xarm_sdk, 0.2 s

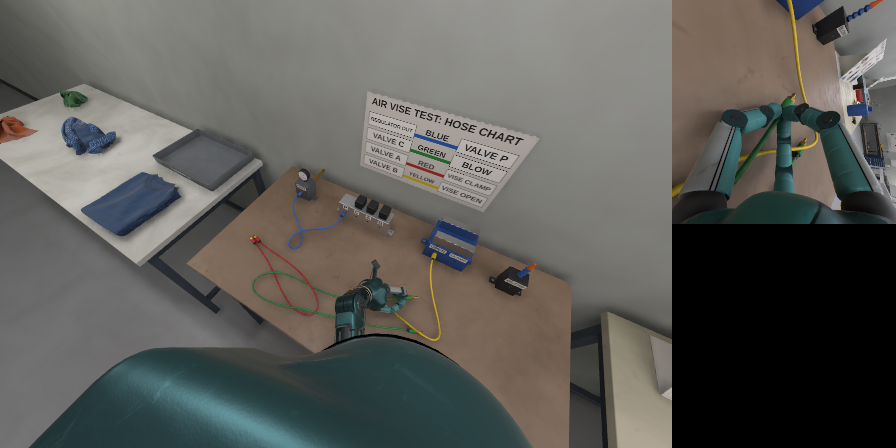R 449 -5 42, 52 -71 -48, -56 -70 44, 3, tips 0 -12 153, 6 3 150, -10 6 152. Base. Camera 95 37 816, 52 30 -80, 51 -86 0
arm.set_servo_cartesian([448.8, -5.3, 41.6, 137.3, -49.5, -3.3])
arm.set_gripper_position(20)
arm.move_thumb(0.0, -12.1, 152.8)
arm.move_index(5.8, 3.3, 150.3)
arm.move_middle(-9.8, 5.6, 151.8)
base.move(0.0, 0.0, 0.0)

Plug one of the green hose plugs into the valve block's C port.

arm.set_servo_cartesian([469.4, 15.0, 53.2, 133.5, -51.3, 9.6])
arm.set_gripper_position(0)
arm.move_thumb(0.0, -6.6, 150.2)
arm.move_index(4.3, 2.9, 149.6)
arm.move_middle(-6.8, 3.6, 149.8)
